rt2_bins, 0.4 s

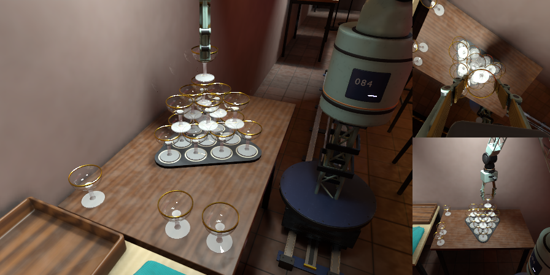R 400 -543 349, 0 0 -100, -91 -42 0, 87. Base. Camera 1268 -163 647, -75 -33 -57, -40 92 0

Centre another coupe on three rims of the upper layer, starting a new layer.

0 128 128 113 128 128 128 142 128 128 128
